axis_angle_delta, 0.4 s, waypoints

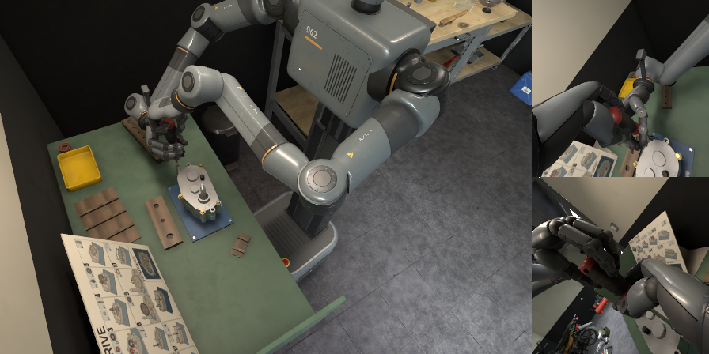R 456 -180 1082, -55 83 0, 83 55 0, 5, tips 17 36 123, 24 58 125, 6 57 124, -14 58 121. L 470 -202 1138, 0 0 -100, -67 74 0, 29, tips 17 -24 124, 26 -70 125, 6 -69 125, -13 -40 67. Base. Camera 698 392 1807, -42 -39 -82, -77 63 10

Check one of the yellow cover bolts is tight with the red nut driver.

right position: 0.0 0.0 0.4; gripper: 0.4; thumb: 0.1 0.0 0.0; index: 0.0 0.0 0.0; ring: 0.0 0.0 0.0
left position: 0.0 0.0 0.4; gripper: 1.1; thumb: 0.1 -1.5 -0.3; index: -0.1 0.7 -0.2; middle: 0.0 0.7 -0.3; ring: 0.0 0.0 -0.5
base: 0.0 0.0 0.0
